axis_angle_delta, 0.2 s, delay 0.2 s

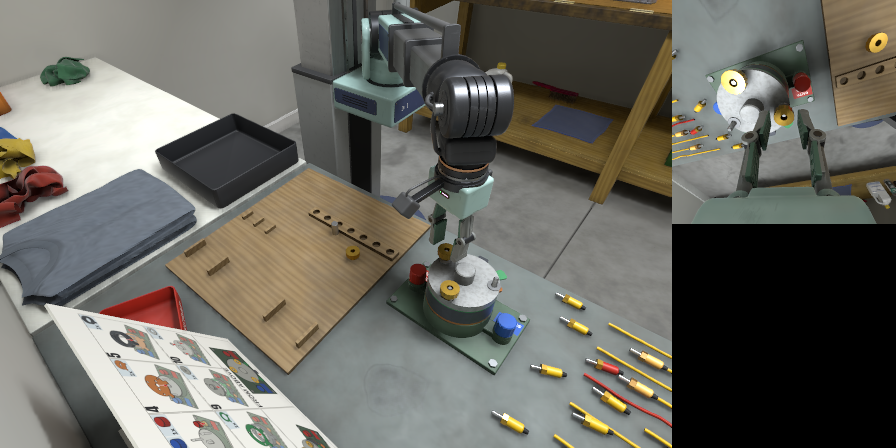R 577 -559 133, 0 0 -100, -97 26 0, 35. Camera 762 -977 581, -53 51 -68, 73 68 -6

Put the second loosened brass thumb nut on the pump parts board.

position: 0.0 0.0 0.0; rotation: 0.00 0.00 -1.00 59.8
